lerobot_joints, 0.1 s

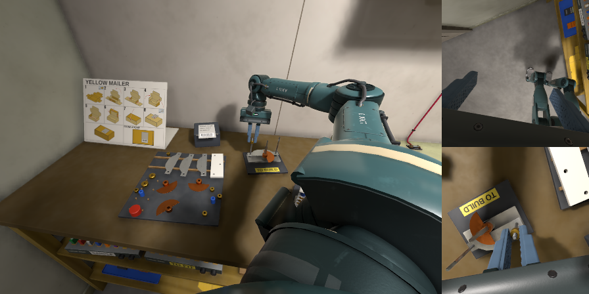R joints 103 82 -110 71 -77 92 -132, 378 -575 107, -10 18 -98, 86 51 0, 14. L joints -14 126 26 89 125 -99 14, 402 421 359, 0 0 -100, 0 -100 0, 110. Torso joints 377. Base. Head -48 37. Camera 87 -65 499, 53 -59 -60, -74 -67 0
{"right_j1.pos": 103.1, "right_j2.pos": 82.2, "right_j3.pos": -109.6, "right_j4.pos": 71.1, "right_j5.pos": -77.1, "right_j6.pos": 92.3, "right_j7.pos": -132.3, "right_grip.pos": 13, "left_j1.pos": -13.7, "left_j2.pos": 125.9, "left_j3.pos": 26.0, "left_j4.pos": 88.5, "left_j5.pos": 124.9, "left_j6.pos": -98.5, "left_j7.pos": 13.8, "left_grip.pos": 100, "t1.pos": 376.9, "forward.pos": 0.0, "left.pos": 0.0, "turn_left.pos": 0.0, "pan.pos": -48.0, "tilt.pos": 36.9}

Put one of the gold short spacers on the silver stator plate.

{"right_j1.pos": 102.2, "right_j2.pos": 82.1, "right_j3.pos": -109.8, "right_j4.pos": 71.0, "right_j5.pos": -76.8, "right_j6.pos": 91.3, "right_j7.pos": -132.5, "right_grip.pos": 7, "left_j1.pos": -13.7, "left_j2.pos": 125.9, "left_j3.pos": 26.1, "left_j4.pos": 88.5, "left_j5.pos": 124.9, "left_j6.pos": -98.5, "left_j7.pos": 13.8, "left_grip.pos": 100, "t1.pos": 376.9, "forward.pos": 0.0, "left.pos": 0.1, "turn_left.pos": 0.0, "pan.pos": -48.0, "tilt.pos": 36.9}
